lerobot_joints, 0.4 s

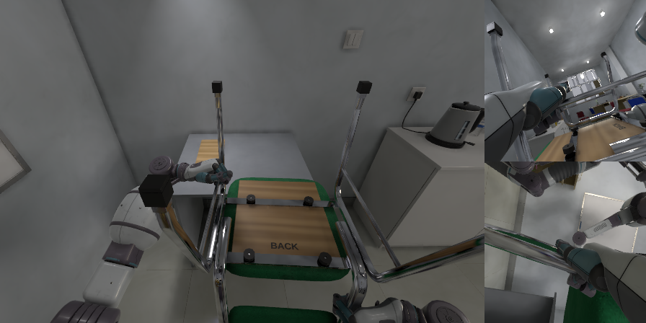R joints 11 16 21 108 102 -88 -152, 497 -258 727, 75 57 -34, -53 82 21, 0, tips 86 117 97, 32 47 78, 7 50 70. L joints 61 16 -14 78 113 -87 -60, 722 29 933, -24 -79 -56, -9 59 -80, 0, tips 71 -123 96, 33 -58 71, 7 -56 68. Torso joints 428. Base. Head 0 35. Camera 233 -1 1396, 81 0 -58, 0 -100 0
{"right_j1.pos": 10.8, "right_j2.pos": 16.2, "right_j3.pos": 21.1, "right_j4.pos": 108.1, "right_j5.pos": 102.4, "right_j6.pos": -88.4, "right_j7.pos": -151.6, "right_grip.pos": 0, "right_thumb_x.pos": 85.6, "right_thumb_y.pos": 117.0, "right_thumb_z.pos": 97.4, "right_index_x.pos": 31.6, "right_index_y.pos": 46.7, "right_index_z.pos": 77.9, "right_middle_x.pos": 7.0, "right_middle_y.pos": 50.2, "right_middle_z.pos": 70.2, "left_j1.pos": 61.1, "left_j2.pos": 15.8, "left_j3.pos": -13.6, "left_j4.pos": 78.3, "left_j5.pos": 113.1, "left_j6.pos": -87.5, "left_j7.pos": -60.3, "left_grip.pos": 0, "left_thumb_x.pos": 71.2, "left_thumb_y.pos": -122.7, "left_thumb_z.pos": 96.3, "left_index_x.pos": 32.7, "left_index_y.pos": -57.5, "left_index_z.pos": 71.1, "left_middle_x.pos": 7.4, "left_middle_y.pos": -55.8, "left_middle_z.pos": 67.9, "t1.pos": 427.8, "forward.pos": 0.0, "left.pos": 0.0, "turn_left.pos": 0.0, "pan.pos": 0.1, "tilt.pos": 35.5}

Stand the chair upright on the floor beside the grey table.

{"right_j1.pos": 12.1, "right_j2.pos": 17.2, "right_j3.pos": 20.2, "right_j4.pos": 110.0, "right_j5.pos": 102.3, "right_j6.pos": -88.0, "right_j7.pos": -146.6, "right_grip.pos": 0, "right_thumb_x.pos": 83.4, "right_thumb_y.pos": 117.6, "right_thumb_z.pos": 98.6, "right_index_x.pos": 31.7, "right_index_y.pos": 47.9, "right_index_z.pos": 73.8, "right_middle_x.pos": 7.0, "right_middle_y.pos": 52.7, "right_middle_z.pos": 66.8, "left_j1.pos": 62.6, "left_j2.pos": 16.2, "left_j3.pos": -13.2, "left_j4.pos": 76.9, "left_j5.pos": 113.6, "left_j6.pos": -87.5, "left_j7.pos": -58.2, "left_grip.pos": 0, "left_thumb_x.pos": 71.6, "left_thumb_y.pos": -122.8, "left_thumb_z.pos": 96.1, "left_index_x.pos": 32.8, "left_index_y.pos": -60.5, "left_index_z.pos": 70.2, "left_middle_x.pos": 7.3, "left_middle_y.pos": -58.8, "left_middle_z.pos": 65.5, "t1.pos": 428.7, "forward.pos": -0.2, "left.pos": 0.0, "turn_left.pos": 0.0, "pan.pos": 0.0, "tilt.pos": 35.5}
